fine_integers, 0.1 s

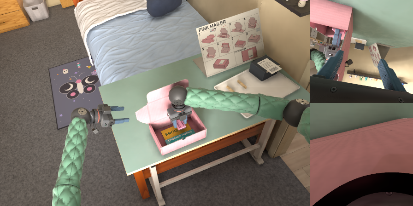R 845 28 61, -1 0 -100, 2 -100 0, 44. L 949 277 154, 2 -90 -43, 100 2 0, 70. Base. Camera 123 327 1129, 64 -16 -75, -36 -93 -10
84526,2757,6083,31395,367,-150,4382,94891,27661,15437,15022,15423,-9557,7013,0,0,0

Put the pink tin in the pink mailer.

84699,2774,3562,31410,349,-69,3572,94878,27684,15442,15027,15430,-9554,7013,1,6,2
